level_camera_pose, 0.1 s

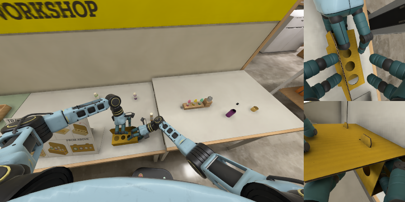R -139 685 223, -87 40 -27, 38 92 13, 22, tips 17 9 119, 19 48 135, -19 47 135, -19 -24 131. L -161 623 238, 21 88 -42, -10 -41 -91, 42, tips 19 29 113, 19 -30 114, -19 -28 113, -19 28 112. Base. Camera 1543, 0 79 61, 100 0 0
R465671306413540473538592513022t500500500i500500500m500500500r500500500 L460656310521588458490459409042t500500500i500500500m500500500r500500500 B500500500

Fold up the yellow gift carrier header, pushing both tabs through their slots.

R466672305413541472539591512027t500498500i500505500m500505500r500496500 L459652311521588458490459409038t500500499i500504497r500501500
